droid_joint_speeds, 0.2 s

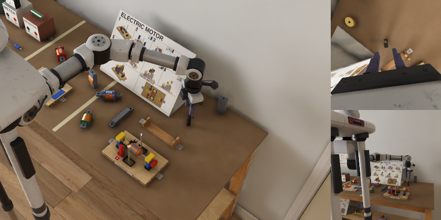R joints -5 91 96 70 87 85 -33, 784 -318 915, 0 0 -100, -54 -84 0, 36. Torso joints 684. Base. Camera -203 -895 2277, 52 37 -77, 63 -78 5

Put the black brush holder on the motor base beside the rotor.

[0.01, -0.03, 0.02, -0.02, 0.02, -0.03, 0.01, 0.67, 0.000, 0.000, 0.000, 0.00]
